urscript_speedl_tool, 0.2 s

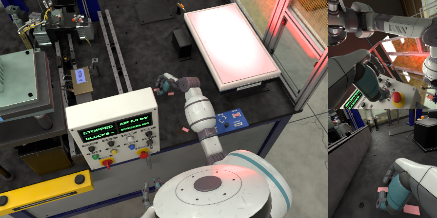R -59 1411 1051, -69 72 -13, -9 9 99, 13, tips 24 35 133, 26 81 135, 9 54 92. L -66 1232 426, -9 -14 99, -65 76 5, 50, tips 21 -23 153, 30 -93 154, 6 -93 154. Base. Camera 1413, -1 84 54, 100 1 0

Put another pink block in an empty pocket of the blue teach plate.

speedl(in_tool([0.000, 0.000, 0.000, 0.00, 0.00, 0.00]), a=5) # right
rq_move(239) # right
set_thumb([-0.002, 0.027, 0.004]) # right
set_index([0.000, -0.024, 0.000]) # right
set_middle([0.000, 0.000, 0.000]) # right
speedl(in_tool([0.000, 0.000, 0.000, 0.00, 0.00, 0.00]), a=5) # left
rq_move(147) # left
set_thumb([0.000, 0.000, 0.000]) # left
set_index([0.000, 0.000, 0.000]) # left
set_middle([0.000, 0.000, 0.000]) # left
set_base([0.000, 0.000, 0.00])
